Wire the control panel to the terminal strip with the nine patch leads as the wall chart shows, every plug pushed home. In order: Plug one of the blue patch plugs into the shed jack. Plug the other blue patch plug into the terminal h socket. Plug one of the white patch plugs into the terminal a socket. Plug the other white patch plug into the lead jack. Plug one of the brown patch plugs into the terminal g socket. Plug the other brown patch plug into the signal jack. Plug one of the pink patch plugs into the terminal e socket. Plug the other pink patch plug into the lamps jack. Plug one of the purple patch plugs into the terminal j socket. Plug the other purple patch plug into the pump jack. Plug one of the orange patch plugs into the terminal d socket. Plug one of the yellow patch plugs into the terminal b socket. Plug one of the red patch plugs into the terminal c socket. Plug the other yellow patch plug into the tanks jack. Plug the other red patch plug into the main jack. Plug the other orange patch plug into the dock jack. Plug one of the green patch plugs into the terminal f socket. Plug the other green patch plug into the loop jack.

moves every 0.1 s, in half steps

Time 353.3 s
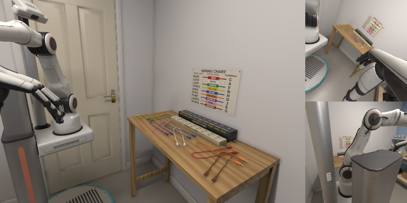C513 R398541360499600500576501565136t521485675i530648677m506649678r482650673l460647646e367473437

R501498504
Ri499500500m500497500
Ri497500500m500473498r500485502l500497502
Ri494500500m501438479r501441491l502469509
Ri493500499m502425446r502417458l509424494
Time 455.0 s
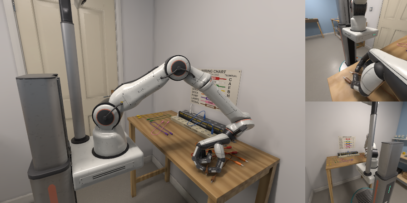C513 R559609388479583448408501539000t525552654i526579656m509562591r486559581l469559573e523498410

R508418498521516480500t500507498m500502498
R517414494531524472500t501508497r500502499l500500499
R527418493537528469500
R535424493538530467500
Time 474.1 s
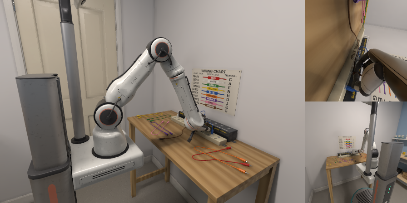C513 R595602487583547531467496594000t522553654i528579657m509564589r485561580l469559572e505480422

R496506495500500504500
R493506496
R495506497
R497506498
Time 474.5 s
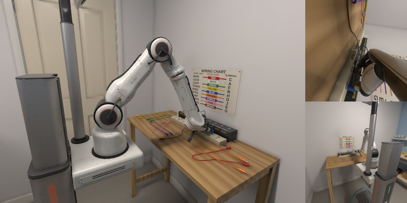C513 R595602486582548531467496594000t522553654i526580657m509564589r485561580l469559572e505480422

hold
hold
R497502501496500500500t505518490i504481488
R498498503492500498500t504515493i503484491
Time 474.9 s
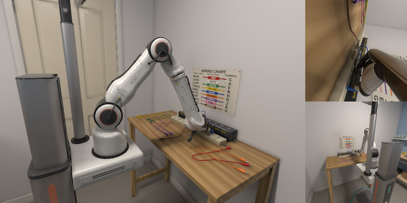C513 R595602486582548531467497594000t522553654i526579657m509564589r485561580l469559572e504480422

Rt501505498i501494498
Rt500499500i500501500
Rt500499500i500502500
Rt500498500i500503500
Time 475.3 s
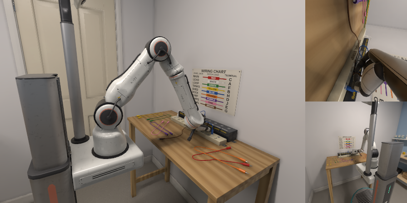C513 R595602486582549530467499594000t522552654i526580657m509564589r485561580l469559572e503479422

Rt500498500i500503500
Rt500497500i500503500
Rt500497500
hold
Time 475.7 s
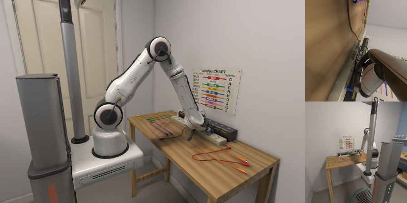C513 R595603487582549530467499594003t522549654i526584657m509564589r485561580l469559572e504479423

Rt501500500i499501500m500500502r500499501l500499501
Rm500499508r500497504l501497504
R498494499t502501500m500497510r501495506l502496506
R501486498m500498510r500498509l501498507
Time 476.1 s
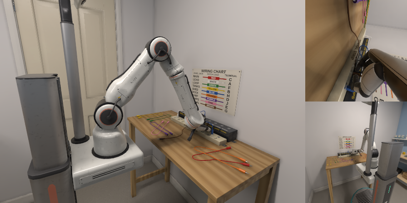C513 R595602487582549530467499594003t523549654i525585657m509562597r486558584l469556576e503479423

R503470499m500500507
R504460500i500499499m499501505r500500503l500500503
R503472499r500500503l501500502
Rm500501502r500500503l501500503
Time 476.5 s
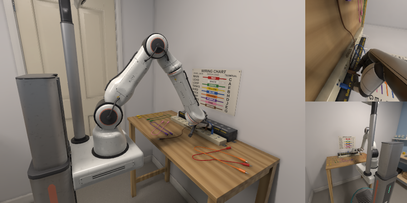C513 R596596487582549530467499594002t524549654i525585657m509561604r486557590l469555582e500476421

R500498500r500500503
Rt500502500i500497500r500500502l500500502
Rt501505500i501495500
R498500499
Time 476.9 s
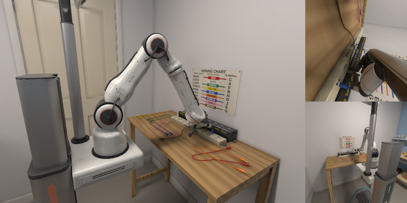C513 R596596487582549529467499594000t524551654i526582657m509562605r486557594l469555584e500476422

Ri500495500
Rt500503500i500495500
Ri501495500
Rt499499500i500499499
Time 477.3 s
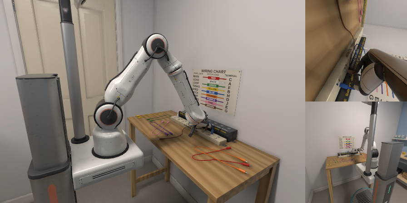C513 R596596487582549530467499594000t525554655i526578658m509562605r486557594l469555585e500477422

Rt501508496i502491495m500500498r500500498l501500498
Rt502516491i503484490m500499495r500500496l501501496
Rt503522488i504479487r500500496
Rm500500495r500500496l501501496
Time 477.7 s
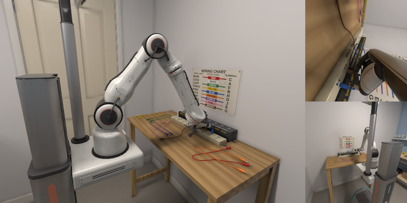C513 R596596487582548530467499594000t525556654i528575656m509561601r486557590l470556581e500476422

Rm500500495r500500496l501501497
R498500499r500501496l501501497
R498504499m500500496r500501496l500501497
R498510496m500500496r500501496l500501497
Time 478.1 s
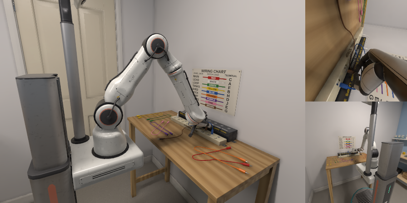C513 R596596487582548530467499594000t524556654i527575656m509562595r486558585l470558577e500477422

R496514495
R494518494m500501496r499501496l500501497
R494520494
R498520496
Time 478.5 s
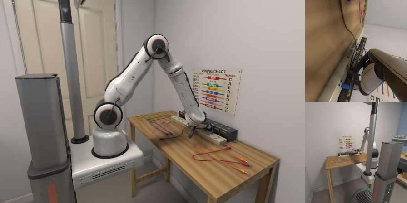C513 R596598487583548530466499594000t524556654i527575656m509563590r486559581l469559573e501477422

R501516498m500502499r500502499l500500499
R503518499
hold
R499518497
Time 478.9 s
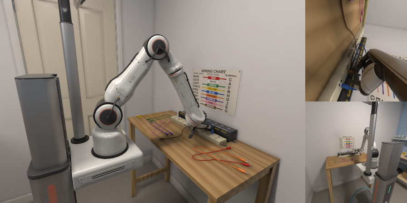C513 R596598487582548530466499594000t524556653i527575655m509564589r486560580l469559572e502478422

hold
hold
R498508499t503518491i503483490m500499501l500500501
R498502499500500500500t502510495i501491495m500498506r500500504l501497503
R498500499t501497500i499506500m500497511r500497512l501499506
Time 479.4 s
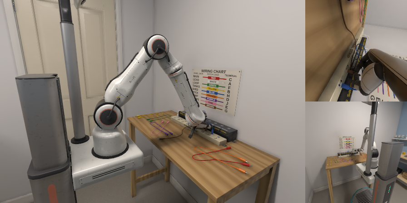C513 R596598487582548530466499594000t524555654i526576656m509562593r486560583l469557575e501477422

R498500499501500498500t501493501i499510501m500499509r500498508l501498507
Rt501492501i499510501
Rt500494501i499506501m499500503r500500503
Rt500498500i500501500m499500503l500500502
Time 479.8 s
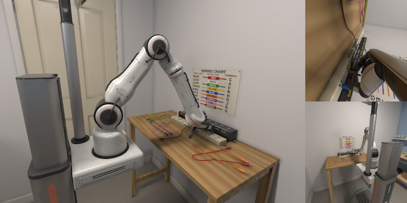C513 R596598487583548530466499594005t525547655i525586657m509562601r486558591l469556581e501478422

Ri500499500m500500503r500500503l500500502
R495496497t500501500m500500503r500499502l501500502
R491494495m500500503l501500502
R486492492l501500502
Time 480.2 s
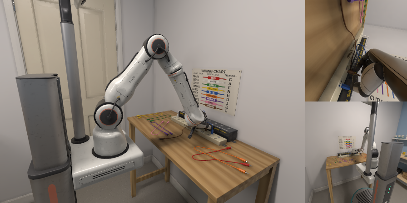C513 R595598486583548530466499594004t525548655i525585657m509561605r486557594l470556583e501477422

R481490489t500498500i500502500l500499502
R473482484
R463476480501500503500
R446474477508500514500
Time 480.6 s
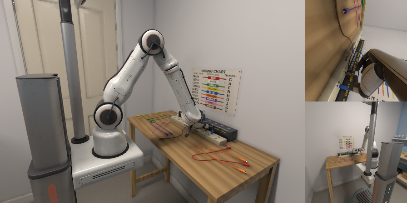C513 R588594483582549531466497594007t525546655i526587657m509562605r486557594l469555585e496473419

R430478477513500529500
R427486477517498541500
R432494480520496549500
R440500483518494555500
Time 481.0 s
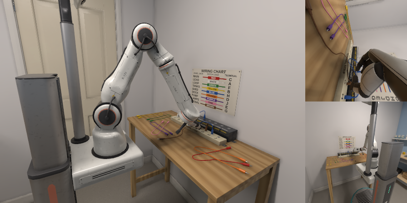C513 R571592479563567539469475592007t525546655i526587657m509562605r486557594l469555585e489469414

R445502486514494555500
R449502488508494556500
R449502488505492557500
R452502487500490558500
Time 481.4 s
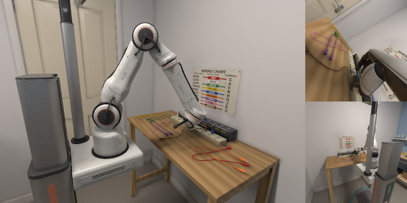C513 R558594476529584546479459589007t525546655i526587657m509562605r486557594l469555585e490469412

R453504488494490557500
R452504490488488556500
R450504491482486557500
R448504490477486554500
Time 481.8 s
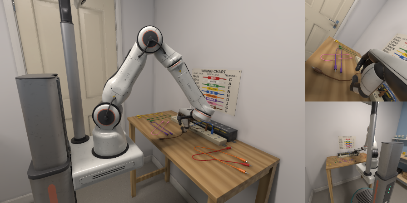C513 R546595474488592537488461592007t525546655i526587657m509562605r486557594l469555585e494472412

R445506490472486551500
R442510491468486549500
R441516490465486547500
R441528490464488541500
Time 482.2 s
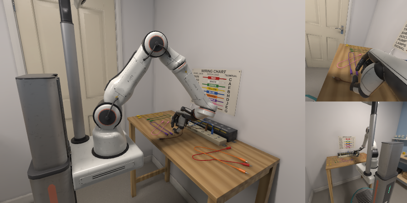C513 R532598470453587512490481598007t525546655i526587657m509562605r486557594l469555585e499475417

R443540489468490534500
R457544493483494520500
R474540496496498507500
R488522497
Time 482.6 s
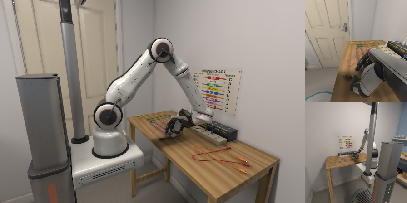C513 R523607468441581500488491599007t525546655i526587657m509562605r486557594l469555585e506481421

R495508497
hold
hold
R480504498490508497500
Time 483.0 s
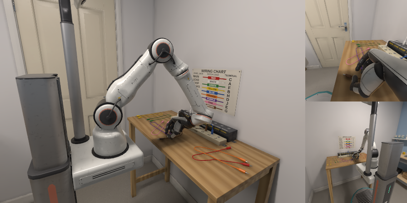C513 R523608468442581500489492599007t525546655i526587657m509562605r486557594l469555585e506481421

R464510494481516496500
R460516492486512496500
R471518494
R481520496498502499500
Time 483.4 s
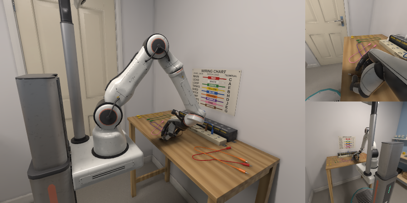C513 R515612467443582498496500600007t525546655i526587657m509562605r486557594l469555585e501477421

R490520497
R495518497
R498512499
R498506499
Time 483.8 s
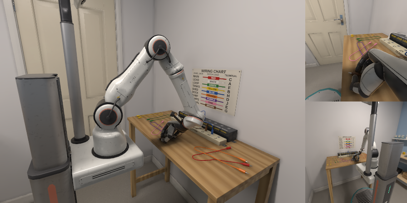C513 R515614467444583498496500600007t525546654i526587657m509562605r486557594l470555585e502478421

Rt499504500i500497500
Rt499506500i500495500
hold
Ri500495500
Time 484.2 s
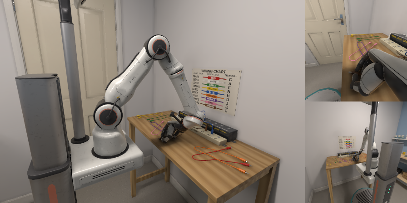C513 R515615467444583498496500600000t526551654i526583656m509561605r486557594l470555585e502478421

Ri500495500
Rt499498500i500499500
Rt499502499i500497499m500500499r500500499l500501499
Rt500506498i501494497m500500496r500500496l501501496
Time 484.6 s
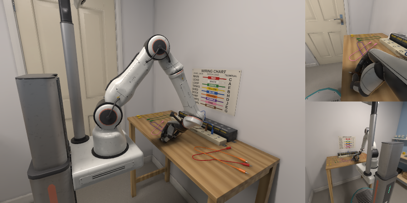C513 R515615467444583498496500600000t525551654i526581656m509561604r486557593l470556584e502478421

Rt500508497i501492496m500500495r500500496
Rm500500495r500500496l501501496
R497504498m500500495r500500496l501501496
Ri501493497m500500496r500500496
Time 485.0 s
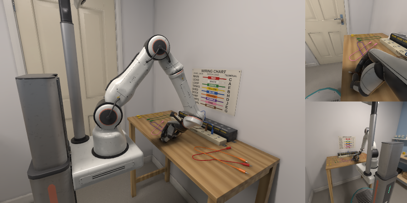C513 R515615467444583497496500600000t526552654i526579656m509562598r486557587l471557578e502478421

R497504498501500503500m500500496r500501496l500501497
Rm500500496r499501496l500500497
R497500498m500500496r499501496l500501497
R497484498m500501496r499501496l500501497
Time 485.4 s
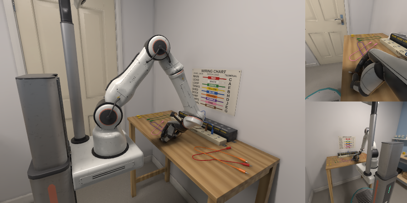C513 R515614467444583498496500600000t525552654i526579656m509562592r486558582l470558575e502478421

R501462498500500500500
R519440500505500487500t500505498i501495498m500501497r500502498l500501498
R537428501514500473500i501496498m500502498
R563428500519500465500t500503499i501497499m500501499r500502499
